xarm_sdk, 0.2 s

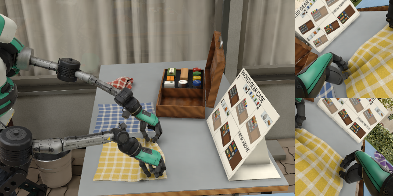R 672 -279 835, 4 1 -100, 100 9 4, 10, tips 16 36 123, 23 60 125, 6 62 125, -10 41 62, -22 40 56. L 680 -47 835, 0 0 -100, -99 11 0, 9, tips 16 -38 123, 24 -61 125, 6 -62 124, -10 -43 58, -22 -41 53. Base. Camera 621 -1340 1702, 4 89 -46, 100 -6 -3
right.set_servo_cartesian([672.0, -279.0, 834.8, 177.7, -0.2, 95.0])
right.set_gripper_position(91)
right.move_thumb(15.8, 35.7, 123.3)
right.move_index(23.2, 59.9, 124.8)
right.move_middle(6.3, 61.9, 124.5)
right.move_ring(-9.9, 40.8, 61.7)
right.move_little(-21.6, 39.8, 55.7)
left.set_servo_cartesian([679.7, -46.8, 834.5, -179.9, -0.1, -96.4])
left.set_gripper_position(80)
left.move_thumb(15.9, -37.6, 123.1)
left.move_index(23.6, -61.1, 124.6)
left.move_middle(6.0, -62.2, 123.9)
left.move_ring(-10.2, -42.7, 57.9)
left.move_little(-21.9, -41.2, 52.8)
base.move(0.0, 0.0, 0.0)

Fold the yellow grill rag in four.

right.set_servo_cartesian([672.3, -279.3, 834.4, 177.7, -0.2, 95.0])
right.set_gripper_position(115)
right.move_thumb(15.6, 33.1, 123.9)
right.move_index(23.1, 60.0, 124.6)
right.move_middle(6.3, 61.4, 125.3)
right.move_ring(-9.9, 40.8, 63.7)
right.move_little(-20.6, 39.8, 57.7)
left.set_servo_cartesian([679.9, -46.9, 833.1, -180.0, -0.1, -96.4])
left.set_gripper_position(102)
left.move_thumb(14.9, -34.5, 124.0)
left.move_index(23.6, -62.1, 125.6)
left.move_middle(6.0, -62.2, 124.9)
left.move_ring(-10.1, -41.5, 61.0)
left.move_little(-20.9, -40.2, 54.8)
